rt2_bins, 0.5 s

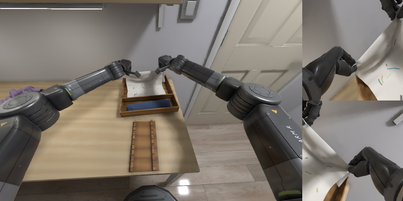R 811 -108 132, 51 4 -86, 80 34 49, 0, tips 14 34 125, 21 48 125, 4 49 126, -12 47 121, -28 49 109. L 792 108 119, 50 4 -87, -85 21 -48, 0, tips 14 -36 125, 21 -51 126, 4 -51 125, -12 -47 122, -28 -49 110. Base. Head -3 36. Camera 170 -5 496, 69 -4 -72, -5 -100 1

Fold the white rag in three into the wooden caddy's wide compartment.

0 127 129 121 128 128 128 255 128 128 128 128 128 128 128 128 128 128 128 128 128 128 128 127 129 123 128 128 128 255 128 128 128 128 128 128 128 128 128 128 128 128 128 128 128 128 128 128 128 128
